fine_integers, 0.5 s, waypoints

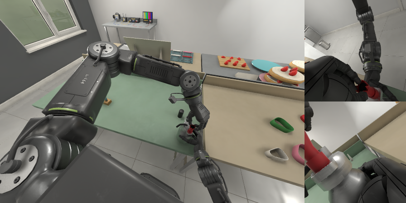R 420 -16 881, 34 92 -20, 94 -34 1, 66, tips 13 0 104, 18 78 105, 4 79 106, -10 80 103, -22 76 91. L 397 -28 1003, 1 0 -100, 42 91 0, 12, tips 17 -28 104, 18 -57 105, 5 -48 103, -9 -36 47, -18 -35 43. Base. Head 27 48. Camera 122 35 1400, 59 30 -75, 45 -89 0
41954,-1594,88145,-16324,-11509,-13431,6583,1289,16,10439,1847,7822,10530,407,7896,10551,-980,7961,10268,-2182,7627,9121,39736,-2756,100280,6681,30615,1,1167,1729,-2822,10401,1827,-5743,10531,497,-4754,10331,-885,-3553,4707,-1824,-3470,4302,0,0,0,4641,8421

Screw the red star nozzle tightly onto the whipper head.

42096,-1617,87735,-16367,-11471,-13301,5127,1201,5045,9144,1692,4885,10237,341,6390,10437,-1003,7360,10305,-2277,7355,9207,39543,-2725,100134,7914,30451,-6,0,1560,-4971,9480,1778,-4042,10026,501,-4277,10121,-906,-3571,4676,-1790,-3472,4310,-1,-1,0,4632,8421
